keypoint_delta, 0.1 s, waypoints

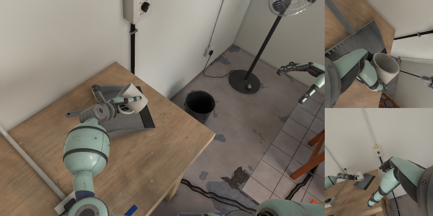R 474 551 527, -80 54 -26, -41 -18 90, 96, tips 15 -12 123, 21 106 124, 4 106 125, -13 107 122. L -39 754 587, 85 17 50, 42 -78 -46, 69, tips 15 -6 125, 21 -90 126, 4 -90 125, -13 -89 122. Camera 889, 8 80 59, 100 -10 0

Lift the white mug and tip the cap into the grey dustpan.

R500500499500500499500499499 L487504522482501532498491500t503458492i499524498m501513498r500506500
